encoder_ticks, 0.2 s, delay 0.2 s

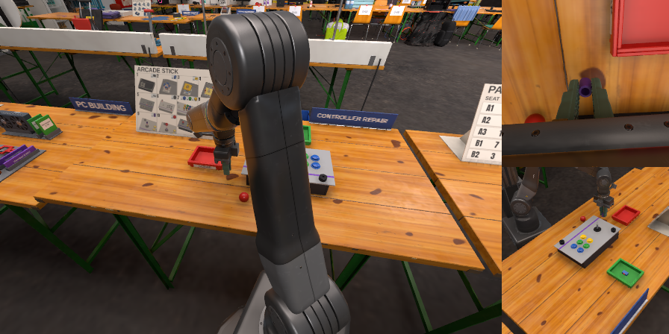R joints -57 33 87 0 61 -51, 376 368 47, 0 0 -100, 95 31 0, 15. Torso joints 380. Base. Camera -94 39 568, 67 33 -67, 45 -90 0
1399,2419,3033,2047,2740,1470,15,380,0,0,2048

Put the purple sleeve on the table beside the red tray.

1399,2442,3050,2047,2699,1470,30,380,0,0,2048
